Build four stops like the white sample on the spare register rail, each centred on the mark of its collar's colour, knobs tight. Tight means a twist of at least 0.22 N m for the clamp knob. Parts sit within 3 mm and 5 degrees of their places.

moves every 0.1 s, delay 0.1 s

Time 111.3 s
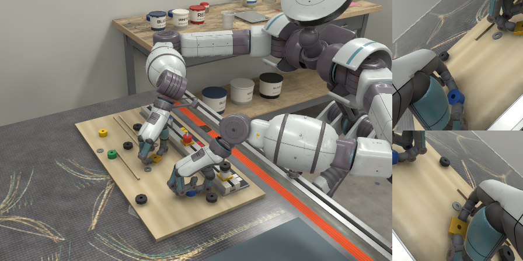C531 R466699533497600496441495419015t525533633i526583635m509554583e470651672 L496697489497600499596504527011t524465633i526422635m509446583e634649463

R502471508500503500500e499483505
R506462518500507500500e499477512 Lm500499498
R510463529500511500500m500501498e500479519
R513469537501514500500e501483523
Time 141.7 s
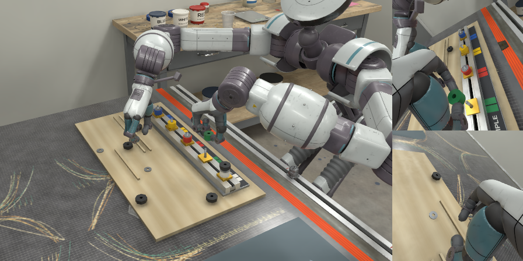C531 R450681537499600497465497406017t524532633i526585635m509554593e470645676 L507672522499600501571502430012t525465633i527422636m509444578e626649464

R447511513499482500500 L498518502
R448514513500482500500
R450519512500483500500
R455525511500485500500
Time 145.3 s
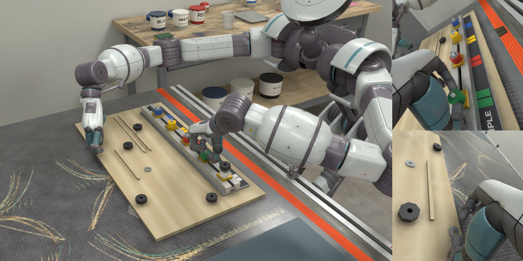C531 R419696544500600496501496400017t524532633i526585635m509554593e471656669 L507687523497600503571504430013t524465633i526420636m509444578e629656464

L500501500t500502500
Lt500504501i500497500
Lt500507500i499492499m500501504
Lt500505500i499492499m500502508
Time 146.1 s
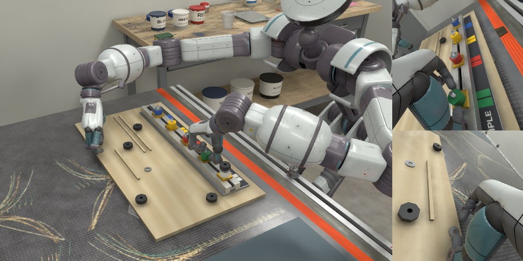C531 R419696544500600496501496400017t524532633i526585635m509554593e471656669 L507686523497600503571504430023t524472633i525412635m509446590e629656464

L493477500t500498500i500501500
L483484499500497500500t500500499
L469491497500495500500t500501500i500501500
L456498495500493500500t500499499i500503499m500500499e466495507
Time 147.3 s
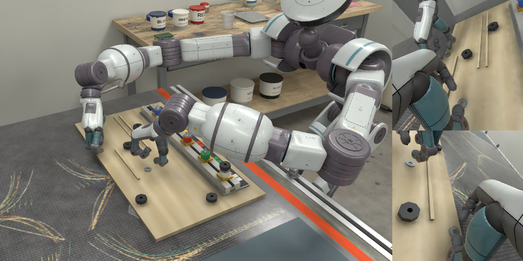C531 R419696544500600496501496400017t524532633i526585635m509554593e471656669 L463689519497600502586503450018t524469633i525415635m509446593e594654474

L498512499
L500504500
hold
hold
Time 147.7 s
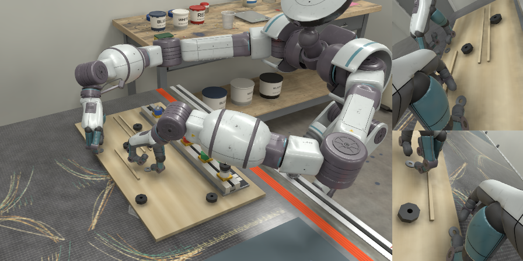C531 R419696544500600496502496400017t524532633i526585635m509554593e471656669 L461694519496600502587504451018t524469633i525415635m509446593e593657475

R500506500t500503500i500497500 L500507500500499500500t500497500i500503500
R500511500t500505500i500495500 L500512500t500495500i501505500
R500510500 L500511500i501505500
Ri501495500 Li501505500
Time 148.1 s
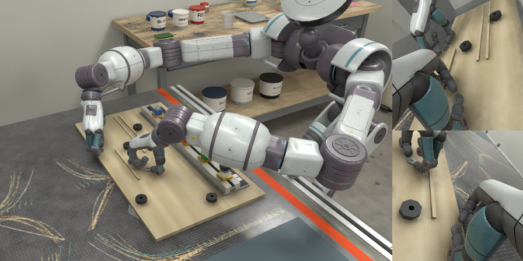C531 R419699544501600496501496400011t524535633i526581635m509554593e471658669 L461697519496600502587504451012t524465633i526419635m509446593e594658475

Ri501495500 Li500505500
Rt500501500i501495500 Lt500498500i500505500
Rt499502500i500495500 Lt500498500i500505500
Rt500503500i500495500 Lt500497500i501505500
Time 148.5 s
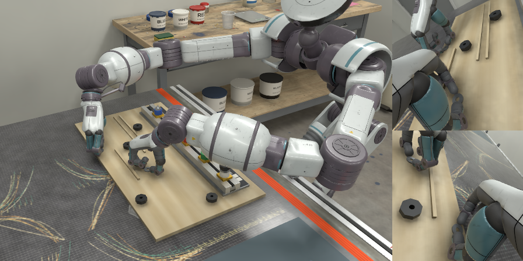C531 R419699544500600496501496400006t524537633i527575635m509554593e471658669 L461697519496600502587504451007t524463633i527425635m509446593e594658475

Rt500501500i500498500 Lt500501500i500500501
Rt500501499i500498499m500500499 Lt500499499i500501499m500500499
Rt501503498i501497497m500500496 Lt500497498i500503498m500501496
Rt501504498i501496497 Lt501496499i501504498
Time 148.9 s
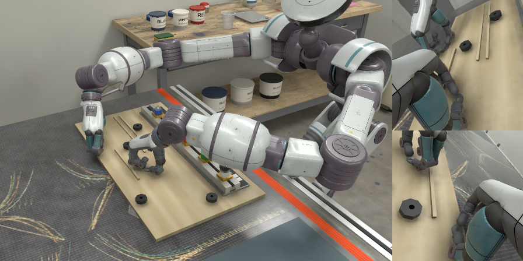C531 R419699544500600496501496400006t524537633i527574636m509554592e471658669 L461697519496600502587505451007t524463633i527426635m509446593e593658475

Rt501506498i501495498m500500496 Lt501495499i501505499m500500496
Rt500506498m500500496 Lm500500496
Rm500500496 Lm500500496
Rm500500496
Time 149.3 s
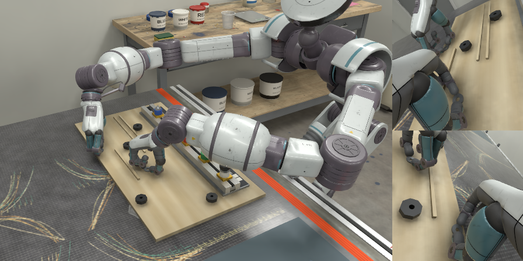C531 R419699544500600496501496400006t524538633i527574636m509554587e471658669 L461697519496600502587505451006t524463633i527426635m509446587e594658475

Lm500500496
Rm500500496
Lm500500496
Rm500500496
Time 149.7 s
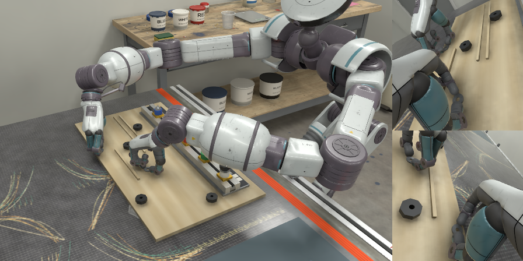C531 R419699544500600496501496400006t524538633i527574636m509555582e471658669 L461697519496600502587505451006t524463633i527426635m509446582e594658475

R500495500 L501496499m500499497
R501485500m500501498 L502485500e502489498
R509473503 L509472501m500498499
R520466509 L521462502t500496499i500503498
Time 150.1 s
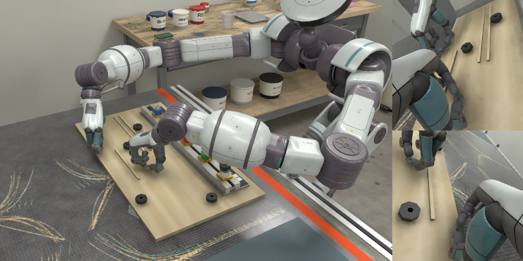C531 R420693544501600496501496400006t524538633i527574636m509555579e471655670 L462691519496600502587504451007t524463633i527426636m509445579e595655474

R531467514e499485526 L535463503t500497499m500500503
R539472517e500487532 L544469505m500501504
R544479519e502492535 L549478505t501496499i501504499
R546485520e503495534 L552485504m500500501
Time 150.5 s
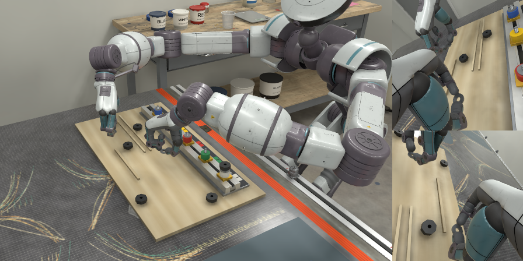C531 R433683550500600496501496400007t524538633i527574636m509555578e471651679 L477679520495600501587505452007t524463633i527426635m509445582e604651470

R546488520e504495533 L553491504t501495498i501505498m500499499
R547492520e504495529 L553496505m500499497
R548494520 L546500505t501494498
R549496521 L535504503m500500498
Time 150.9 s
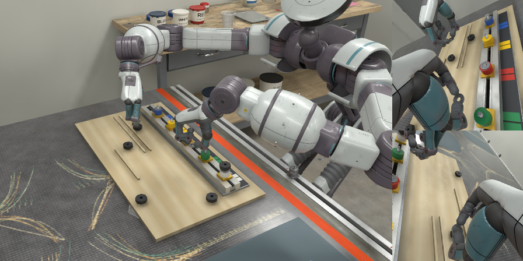C531 R452678559499600496501496400007t524538633i527574636m509555579e472649694 L499676522495600501587505452007t524463634i527427636m509444581e623649464

R547499521 L522506502
R545502520e506498523 Li501506497m500500499
R538505517e506497521 Lt501495498i501505498
R529507513 Lt500496498i500503498
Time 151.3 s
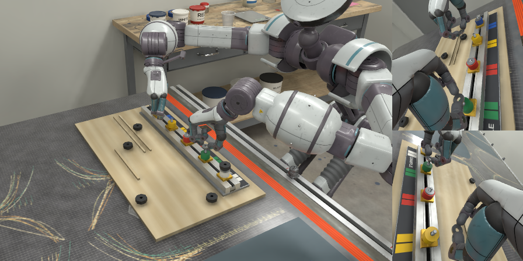C531 R472678567500600496501496400007t524538633i527574636m509555578e475649705 L507677523495600502587505451007t524463634i527427636m509444579e632650463

R519506507 L500500500t500497498m500500503
R508504503 Lm500501504
Lt501497499m500501504
hold
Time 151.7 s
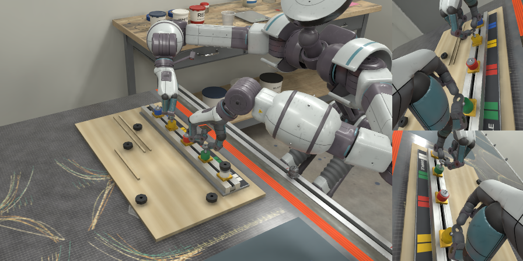C531 R478679570500600496501496400007t524538633i527574636m509555578e476649710 L507677523496600502587504451007t524463633i527427636m509445583e632650463

R500500500
hold
hold
hold
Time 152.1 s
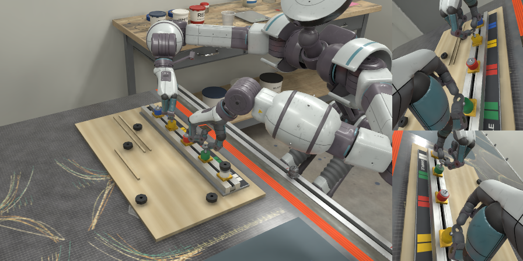C531 R478679570501600496501496400007t524538633i527574636m509555579e476649710 L507677523496600502587504451007t524463634i527427636m509445584e632650463

L500499500
hold
hold
hold
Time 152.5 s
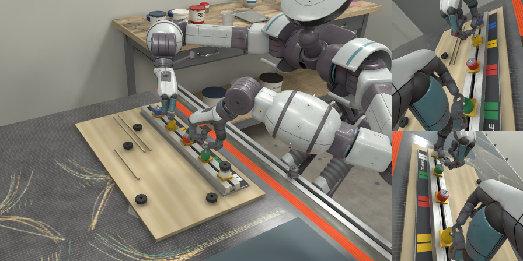C531 R478679570501600496502496400007t524538633i527574636m509555578e476649710 L507677523496600502587504451007t524463634i527427636m509445584e632649463

R501504500 L500505500
R501509500 L500509500
R501513500 L500512500
R500513500t501504499i501496498 L500512500t500497499i500502499m500500501
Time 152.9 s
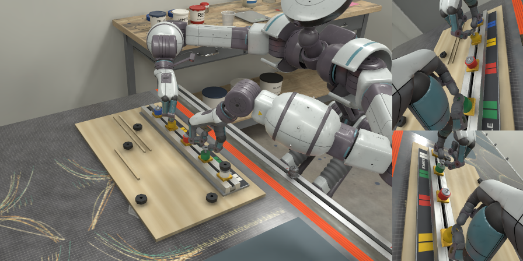C531 R479682570501600496501496400007t524538633i527574636m509555578e476650710 L507679523496600502587504451007t524463634i527427636m509445584e632650463

R500509500t500501500i500499500 L500509500t500499500i500501500e501500500
R500504500t500499500i500501500 L500505499t500501500i500499500m500500499
Lm500500499
Rt500498500i500502500 Lt500502500i500498500
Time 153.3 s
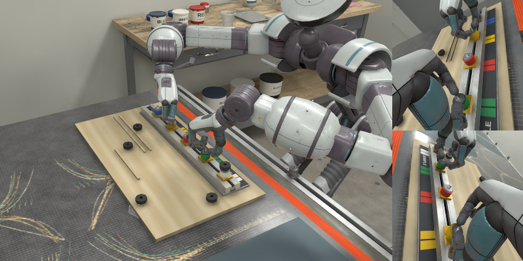C531 R478685570501600496501496400007t524537633i527574636m509555579e476652710 L507683523496600502587504451007t524463634i527426636m509445584e633651463

Rt500497500i499504500m500499503 Lt500503500i499494500m500500504
Rt500495500i499507500m500500507 L500500500t500505500i499492500m500500506
Rt500497500m500500507 Lt500503500m500500507
Rt500499500m500500508 Lt500500499m500500505
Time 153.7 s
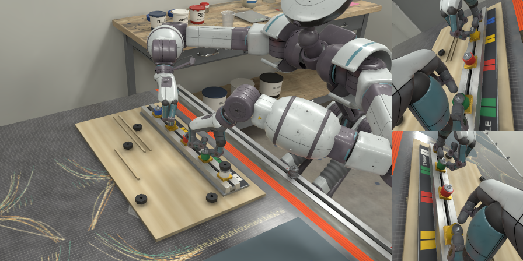C531 R479685570501600496502496400014t524533633i526580636m509555584e477652710 L507683523496600502587504451015t524467633i526419636m509446588e633651463

R500491500t500501500m500500507 L500491500t500498500
R500479500m500500505 L500479500m500500502
R500471500m500500503e498485495 L500472500
R501471500e498485495 L500471501
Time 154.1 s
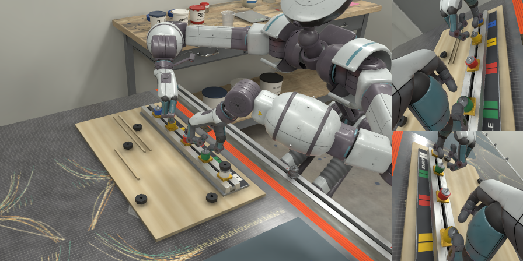C531 R478679570501600496502496400014t524534633i526582636m509555592e476650710 L507677523496600502587504451014t524466633i526418636m509446593e632650463

R500480500e499490497 L500481501
L500491500
hold
R500501500
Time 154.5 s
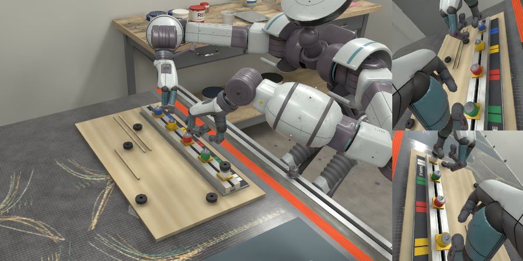C531 R479673570501600496502496400014t524534633i526582636m509555592e476646709 L507670523496600502587504451014t524466633i526418636m509446593e631646463

hold
Lt500502502i500497503m500500502
Lt500511512i500486514m499498518
Lt500527519i501468519m498476546
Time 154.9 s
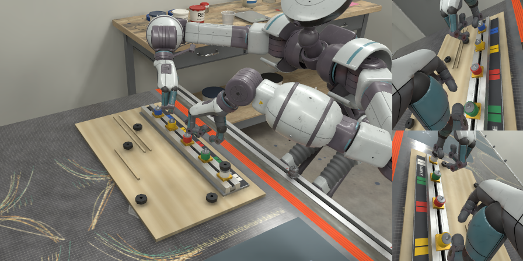C531 R479673570501600496502496400014t524534633i526582636m509555592e476646709 L507671523496600502587504451016t524467635i526415638m509446595e631647463

Lt500539515i503465513m499447555
Lt500533506i506475503m501437537
Lt498519500i507490500m502455513
Lt497507499i505493499m502475501
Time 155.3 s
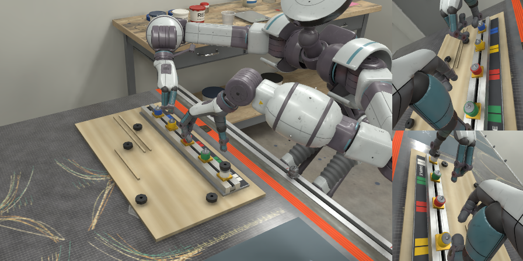C531 R479673570501600496502496400014t524534633i526582636m509555592e476646709 L507671523496600502587504451112t524511653i531375655m508383655e631647463

Lt498503499m501487500
Li501497499
Ri500501500
Rt501496505i499507508m499500508
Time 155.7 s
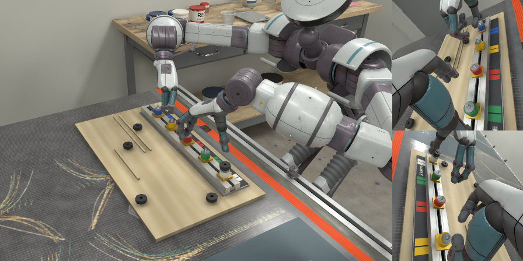C531 R479673570501600496502496400014t524534633i526582636m509555592e476646709 L507671523496600502587504451119t522513652i534371654m509370655e631647463

Rt501485516i501524518m498510533
Rt500467520i503537517m499542555
Rt501463512i504533507m501570548
Rt499472503i507520500m502561524
